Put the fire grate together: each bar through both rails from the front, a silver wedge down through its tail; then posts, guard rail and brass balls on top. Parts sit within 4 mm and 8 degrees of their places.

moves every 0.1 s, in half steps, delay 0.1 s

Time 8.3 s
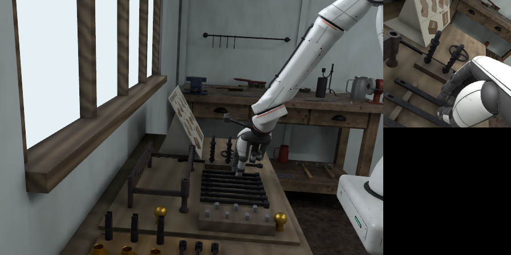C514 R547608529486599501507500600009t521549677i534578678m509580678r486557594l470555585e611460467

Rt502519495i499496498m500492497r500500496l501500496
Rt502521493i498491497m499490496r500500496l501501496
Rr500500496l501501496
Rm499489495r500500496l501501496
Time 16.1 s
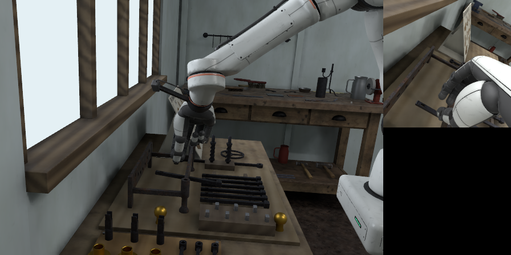C514 R494584488481598502507499600014t521549677i533584678m509584678r486557594l470556584e596466452

R502546500
R504522500
R502506500
R502498502
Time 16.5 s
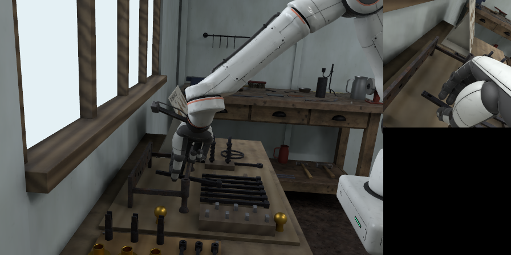C514 R494595488480598502507499600014t521549677i533584678m509584678r486557594l470556584e590469452

hold
Rt500503500i500498500m500497500
Rt500505500i500496500m500495500
Rt500502500m500495500
Rt500499500i500496500m500495500
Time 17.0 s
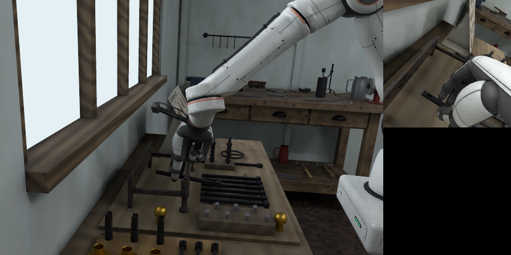C514 R494595488480598502507499600010t521551677i533582678m509582678r486557594l470556584e590469452

Rt500501500i501500500m500499500
R502498500t501510497i500498499m500498498r500500498l500500499
Rt502518495i499495498m499495497r500500496l500500496
Rt502521493i498491497m499492496r500500496l501501496
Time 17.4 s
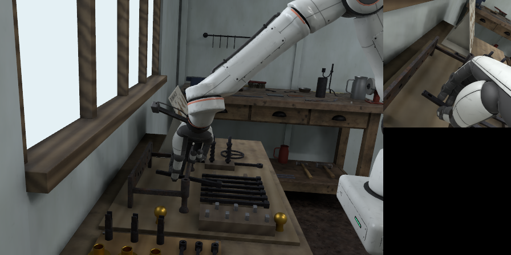C514 R494594488480598502507499600007t521551677i534581678m509579678r486557593l470556584e590469452

R500498502500500498500m499491496r500500496l501501496
R490500501499498490500i498490497r500500496l501501497
R476502500498494482500r500500496l501501497
R464504502498494484500r500501496l500501497
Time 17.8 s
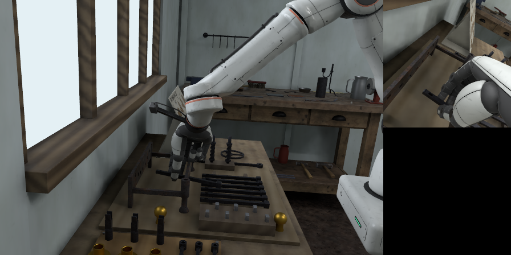C514 R493595488483599502506499600005t521553676i534580678m508579678r486557588l470557579e589470452

R458502502499496490500r500501496l500501497
R460498502
R466496504500500500500r499501496l500501497
R480498502
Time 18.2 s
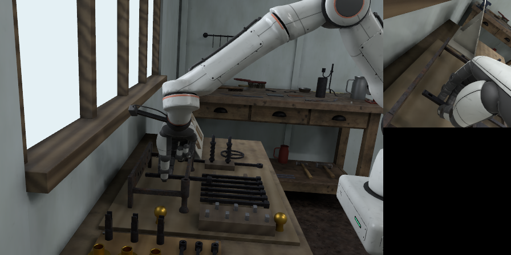C514 R485596488492600500504500600005t521553676i534580678m508579678r486558583l470558575e581476453

hold
Rr500502499
hold
hold
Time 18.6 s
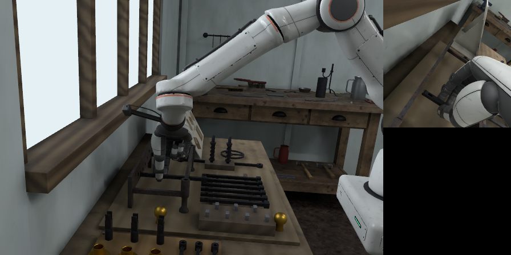C514 R482596488492600500504500600005t521553676i534580678m508579678r486559580l469559573e579478453

R500498500
R498496500500498500500
R496496500
R496498500
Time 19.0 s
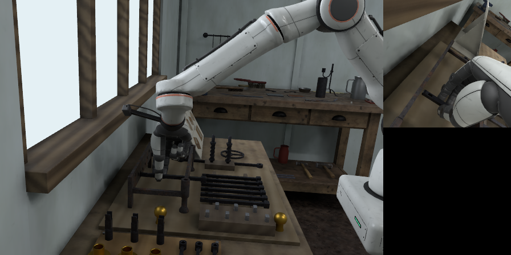C514 R482595488492600500503500600005t521553676i534580678m508579678r486560580l469559573e579478453

R496498502
R496498502
R498498500
R500498500
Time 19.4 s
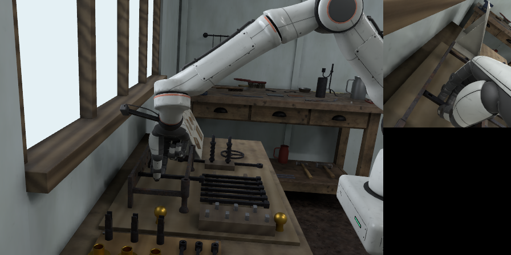C514 R480596488492600500503500600005t521553676i534580678m508579678r486560580l469559573e578478453

hold
hold
R490498501
R478498502
R472498503
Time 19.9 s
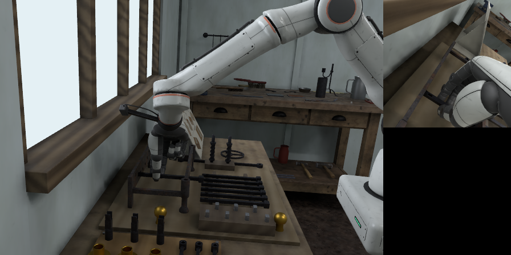C514 R479596488492600500503500600005t521553676i534580678m508579678r486560580l469559573e577479453

R474498503
R482498502
R490496501
R494496501
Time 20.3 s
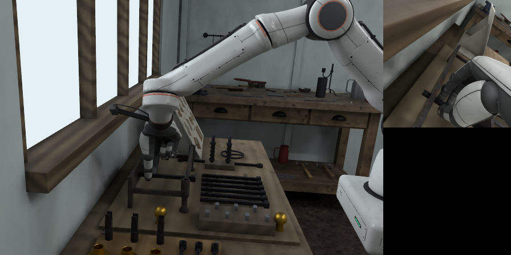C514 R474596488492600500503500600005t521553676i534580678m508579678r486560580l469559573e574483453

R496498502t502514495i498493497m500493497
Rt501505499i499498499m500498499
Rt500499500i500501500m500501500
Rt500499500i501502500m500502500
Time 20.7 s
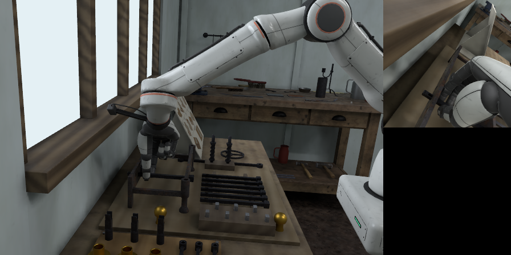C514 R473596489492600500503500600006t520553676i533580678m509579678r486560580l469559573e573483453

Rt500499500i500502500m500502500
Rt501498500i500502500m500502500
Ri500503500m500503500
R502498500i500503500m500502500
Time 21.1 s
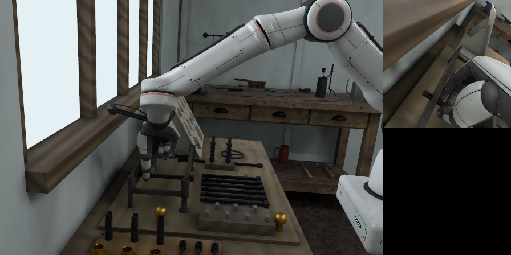C514 R472596489492600500503500600011t521550677i533583678m509582678r486560580l469559573e573483453

hold
hold
hold
R502476502
R506454501
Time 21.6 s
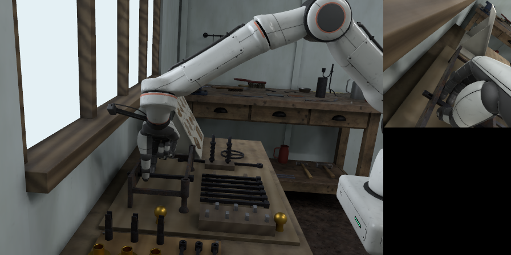C514 R472595488492600500503500600014t521549677i533585678m509584678r486560580l469559573e573483453

R515432505i500499500r501499502l500499502
R527428511500502500500m500501500l499499502
R546436519500502502500t500499500r500498508l500498507
R565452527l501499505
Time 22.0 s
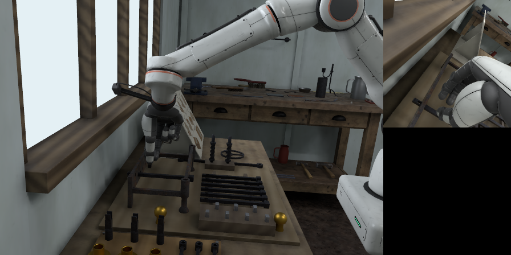C514 R476581490491600501504500600014t521549677i533584678m509584678r487559582l468558575e579477453

R582472536
R593492541500502500500r499500503l501500502
R601510542r499500503l500500502
R599518540500502502500r500500503l500500502
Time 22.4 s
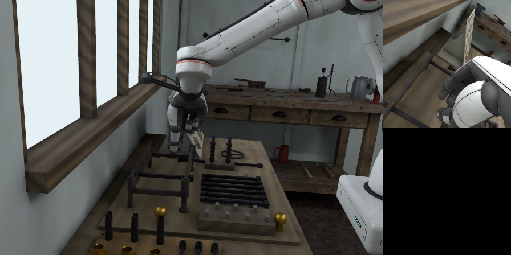C514 R494577498489599501504500600015t521548677i533584678m509584678r486558589l469557580e594467455

R597526540r500500503l500500502
R597532540502502500500l501500502
R597538540502504500500r500499502
R592538539l501499501
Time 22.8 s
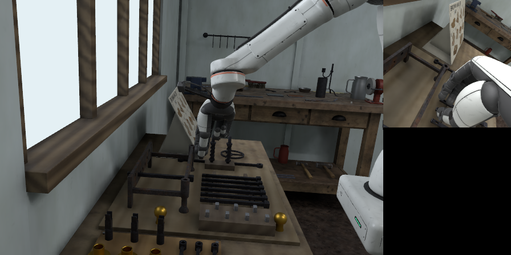C514 R515584507488599501505500600015t521548677i533584678m509584678r486558593l469557583e607460457

R592542537500502500500l500499501
R590544537l500499501
R588546535502502500500
R578542532502502502500
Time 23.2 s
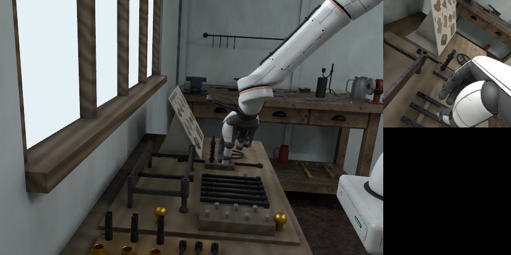C514 R535593515487599501506500600015t521548677i533584678m509584678r486557594l469556584e616458459

R561532526
R542522518
R521512508
hold
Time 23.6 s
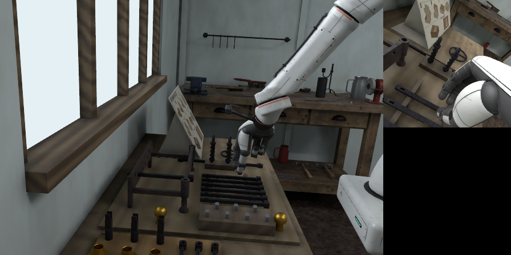C514 R547600520486599501506500600015t521548677i533584678m509585678r486557594l469556584e619457460

hold
hold
hold
hold
hold
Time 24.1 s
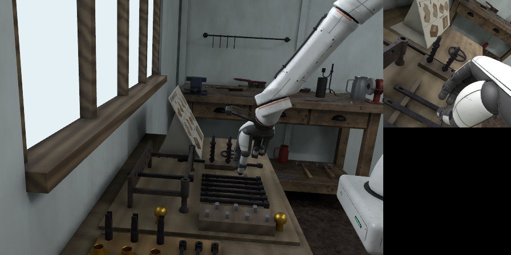C514 R547600520486599502507499600015t521548677i533584678m509584678r486557594l469556584e618457461

R498500500
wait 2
R502498500
R502500500
R502514500
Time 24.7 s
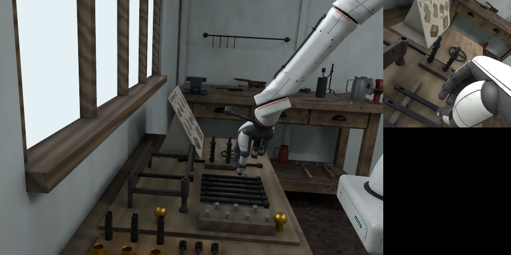C514 R547600520486599502507499600015t521548677i533584678m509585678r486557594l469556584e618457461

R502528500
R500534500
R500530500
R502518500
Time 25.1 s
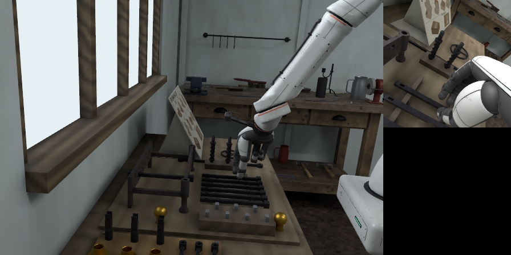C514 R547605520487599501506499600015t521548677i533584678m509585678r486557594l469556584e613459463

hold
R502498500
Rt500503500i500498500m500497500
Rt500506500i500496500m500495500
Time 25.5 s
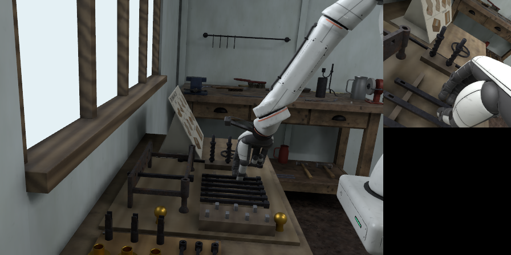C514 R547608520486599502506499600015t521548677i533584678m509585678r486557594l469556584e611459463

Rm500495500
Rt500499500i500496500m500495500
Ri500496500m500500499
Rt501509497i500498499m500497498r500501499
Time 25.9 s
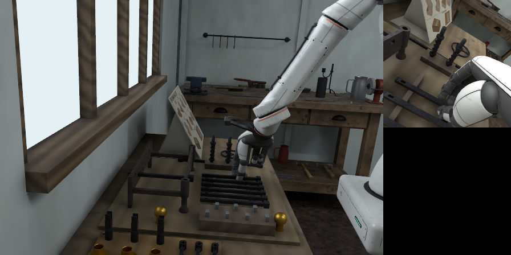C514 R547608520486599502506499600008t521551677i533581678m509580679r486557594l469556584e611459463

Rt502519494i499497498m500495497r500500496l501501496
Rt502524492i498494497m499491496r500500496
Rt502521493i498492497r500500496l501501496
Rt502519494m499490496r500500496l501501497
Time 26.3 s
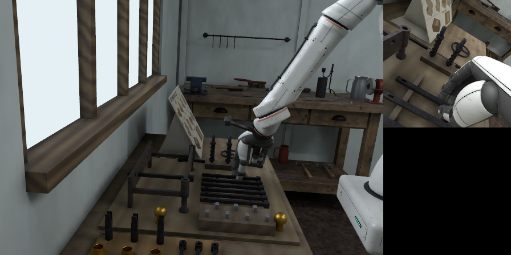C514 R547608520486599502506499600005t521554676i533581678m509580677r486557591l470556581e611459463

Rr500500496l501501497
Rr500501496l500501497
Rr500501496l500501497
R502496500
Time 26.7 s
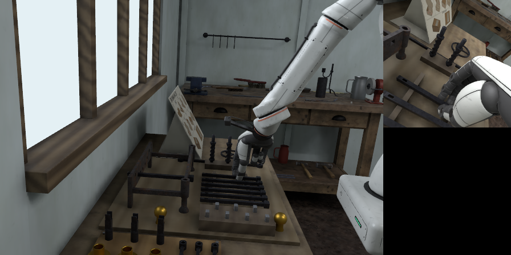C514 R547608520486599502506499600005t521554676i533581678m508579678r486557586l470558577e611459463

R500482500r499501496l500501497
R500466496
R496456484
R494460466t501519494r500502498l500500499
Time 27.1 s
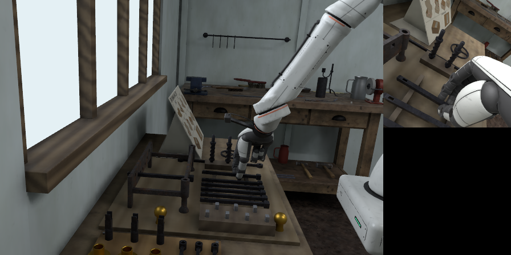C514 R546604520486599502507499600005t521554676i533581678m508579678r486558581l469559573e614458462

R488468443500498500500
R482478425502496500500
R477488416502496500500
R475496416500496500500
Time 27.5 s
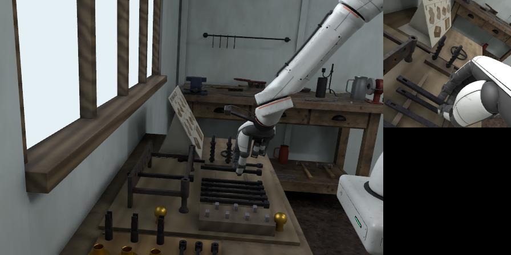C514 R544597509486599503506498600005t521554677i533581678m508580678r486560580l469559572e620456457

R479502434
R483504455498496498500
R482502478
R481500494
